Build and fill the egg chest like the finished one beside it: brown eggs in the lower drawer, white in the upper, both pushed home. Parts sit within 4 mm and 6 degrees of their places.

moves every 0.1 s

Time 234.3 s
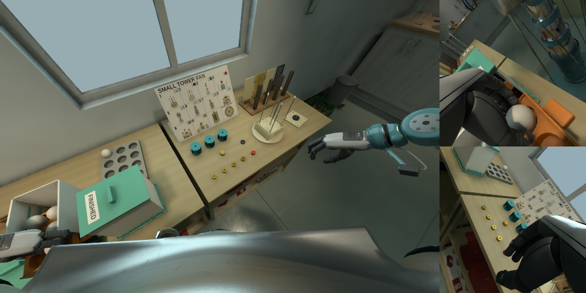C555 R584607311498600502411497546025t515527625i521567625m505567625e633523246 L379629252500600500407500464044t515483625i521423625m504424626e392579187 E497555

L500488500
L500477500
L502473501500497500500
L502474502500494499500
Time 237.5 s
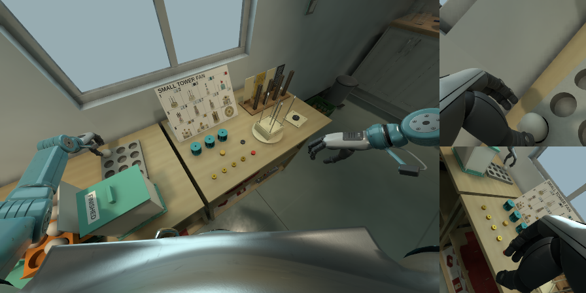C555 R584607311498600502411497546025t515527625i521567625m505567625e633523246 L354649352497600508537509407051t515486625i521420625m504420626e393587261 E497555

hold
hold
L500509499
L501518499
L501521500
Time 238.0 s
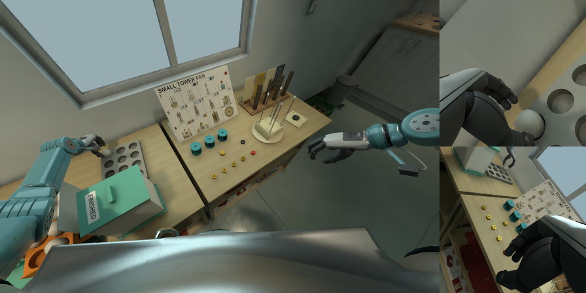C555 R584607311498600502411497546025t515527625i521567625m505567625e633523246 L354653351497600508537509407051t515486625i521420625m504420626e394588263 E497555

L500518500
L500512500
hold
hold
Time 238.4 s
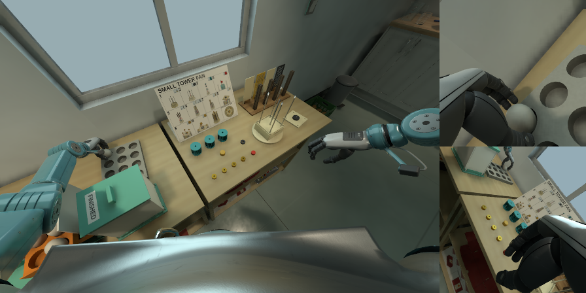C555 R584607311498600502411497546025t515527625i521567625m505567625e633523246 L354658351497600508537509407051t515486625i521420625m504420626e396587266 E497555

Lt500496500i500503500m500503500
Lt500494500i500505500m500505500
Li500505500m500505500
Lt500495500i500505500m500505500
Lt500495500i500505500m500506500
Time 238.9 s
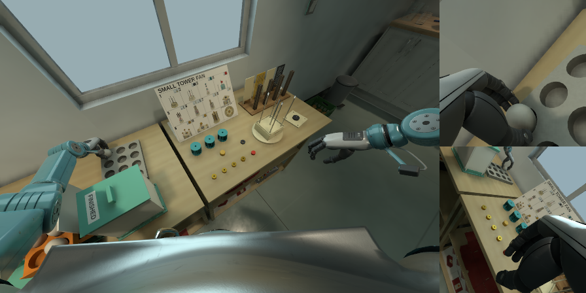C555 R584607311498600502411497546025t515527625i521567625m505567625e633523246 L354658351497600508537509407040t515481625i521426625m504425626e396587266 E497555

Lt500495500i500505500m500506500
Lt500500499i500499500m500506500
Lt500497499i500501499m500501499
Lt500492498i500504499m500501499
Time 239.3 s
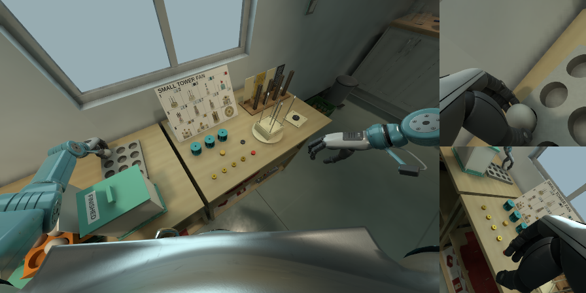C555 R584607311498600502411497546025t515527625i521567625m505567625e633523246 L354658351497600508537509407037t515480625i521427625m504430626e396587266 E497555

Lt500488498i500506499m500502499
L500498500t500491499i500505500
L500491500
L500483500i499506499
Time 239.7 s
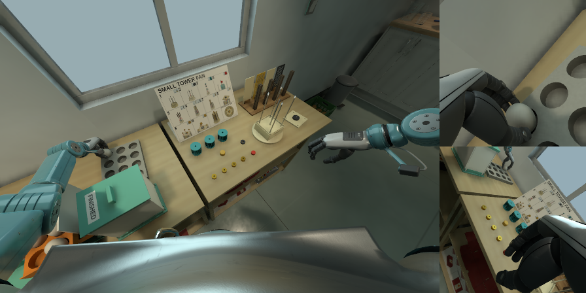C555 R584607311498600502411497546025t515527625i521567625m505567625e633523246 L354657351497600508537509407035t515478624i522428626m504429626e395587265 E497555

L500479500
L500481500t501491499
L500488500t501490498m500503499
Lt501489498i500506499
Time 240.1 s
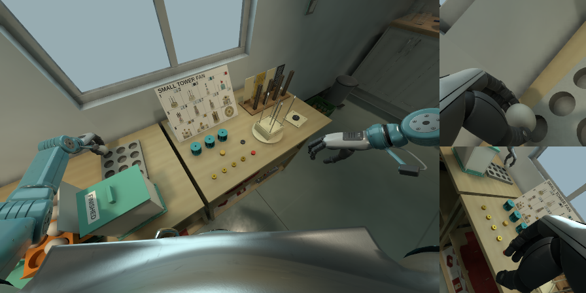C555 R584607311498600502411497546025t515527625i521567625m505567625e633523246 L354650351497600508537509407034t515478625i521428625m504430625e393588261 E497555

L500499500i500507499m500504499
Lt501489498
hold
L500493498500502500500
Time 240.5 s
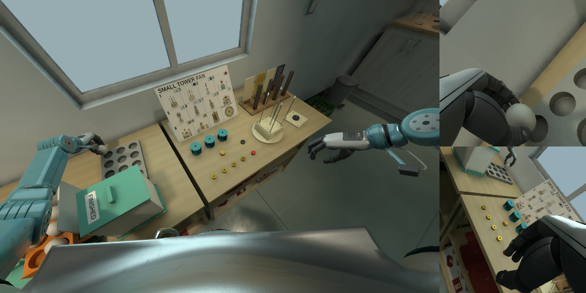C555 R584607311498600502411497546025t515527625i521567625m505567625e633523246 L354649351497600508537509407034t515478625i521428626m504430625e392588261 E497555

L500481493500504500500
L500470484500506500500
L500463473500509500500
L501461464500510499500
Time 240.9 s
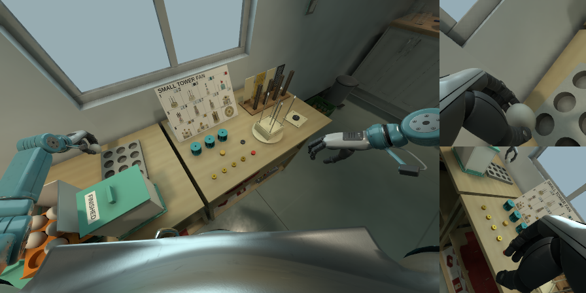C555 R584607311498600502411497546025t515527625i521567625m505567625e633523246 L354638345497600509529509405034t515478625i521428626m504430625e386587250 E497555

L501462459500510499500
L502465457500510499500
L503466456500510500500e484482453
L503467455499510500500e489484455
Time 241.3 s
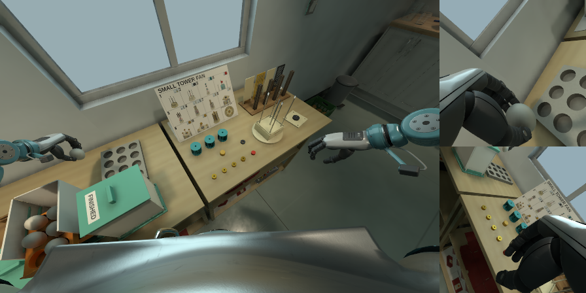C555 R584607311497600502411497546025t515527625i521567625m505567625e633523246 L355623327498600509515510402034t515478625i521428626m504430625e377580230 E497555

L503469453499509499500
L503472452499509499500
L504475450500509500500
L505481448500509500500
